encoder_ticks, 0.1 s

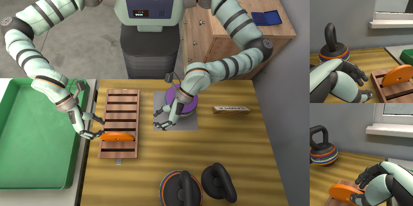R joints 72 67 -51 98 96 -58 86, 610 -162 169, -6 66 -75, 98 -11 -18, 18, tips 12 24 104, 20 55 105, 5 55 105. L joints 74 52 -54 106 74 -64 115, 577 27 156, -3 -70 -71, -98 -11 15, 18, tips 13 -24 105, 20 -55 105, 5 -55 105. Torso joints 179. Base. Camera 773 9 715, -42 2 -91, 0 100 2
2864,2815,1464,3167,3144,1387,3026,18,12,24,104,20,55,105,5,55,105,2889,2638,1431,3259,2885,1321,3352,18,13,-24,105,20,-55,105,5,-55,105,179,0,0,2048

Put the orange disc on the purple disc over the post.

2760,2834,1517,3155,3097,1533,2869,18,13,25,104,20,55,105,5,55,105,2857,2549,1428,3196,2727,1391,3328,18,13,-24,105,20,-55,105,5,-55,105,179,0,0,2048
